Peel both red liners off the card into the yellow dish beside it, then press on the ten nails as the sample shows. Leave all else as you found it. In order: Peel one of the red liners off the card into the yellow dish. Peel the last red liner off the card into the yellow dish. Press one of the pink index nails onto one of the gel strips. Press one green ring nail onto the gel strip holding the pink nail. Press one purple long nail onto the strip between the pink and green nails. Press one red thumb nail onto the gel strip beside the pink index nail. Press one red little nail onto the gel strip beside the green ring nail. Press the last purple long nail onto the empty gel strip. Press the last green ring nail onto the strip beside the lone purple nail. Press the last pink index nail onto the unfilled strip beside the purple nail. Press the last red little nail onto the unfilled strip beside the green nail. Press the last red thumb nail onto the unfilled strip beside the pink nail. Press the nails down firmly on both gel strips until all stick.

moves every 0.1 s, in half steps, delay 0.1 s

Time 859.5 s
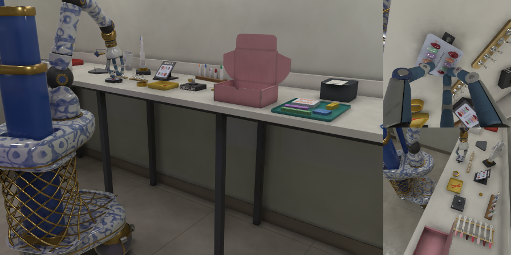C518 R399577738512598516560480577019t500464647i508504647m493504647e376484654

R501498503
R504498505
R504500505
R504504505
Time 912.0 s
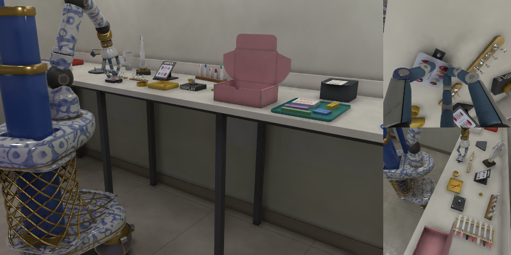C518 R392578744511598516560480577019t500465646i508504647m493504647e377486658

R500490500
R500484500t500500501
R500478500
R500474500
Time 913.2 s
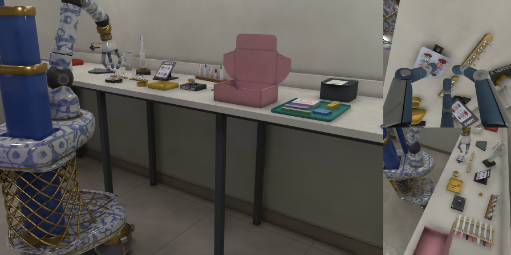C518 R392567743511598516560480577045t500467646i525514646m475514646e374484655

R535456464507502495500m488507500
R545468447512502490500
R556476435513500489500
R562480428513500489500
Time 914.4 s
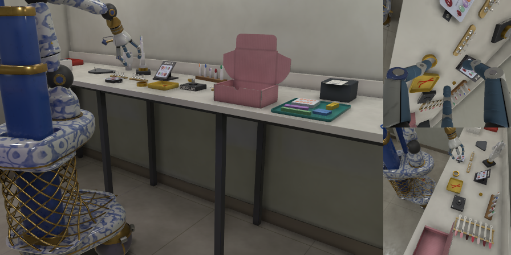C518 R423554712529588537555453569070t500457646i537521646m463521647e344482636

R500500500
hold
hold
hold
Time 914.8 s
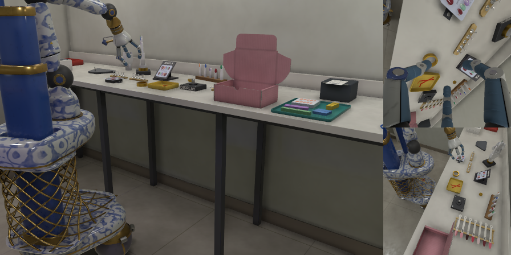C518 R423554711530588537555453569070t500457646i537521646m463521647e344482636

hold
hold
hold
hold
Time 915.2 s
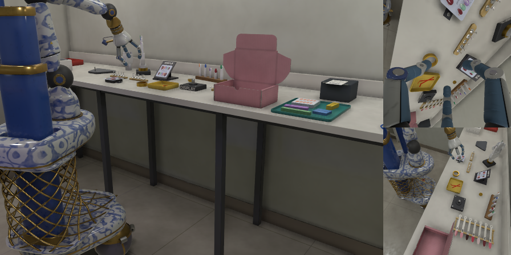C518 R423554711530588537555453569070t500457646i537521646m463521647e344482636

done
